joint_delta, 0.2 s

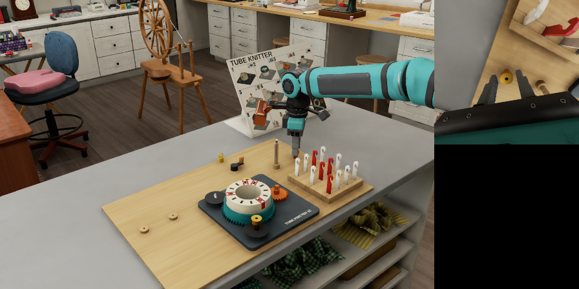R joints 5 2 103 0 75 -40, 672 -55 45, 0 0 -100, -57 82 0, 38. Camera -82 839 674, 71 -54 -46, -62 -78 -5

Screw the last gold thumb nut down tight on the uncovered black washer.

R500501502500498500494
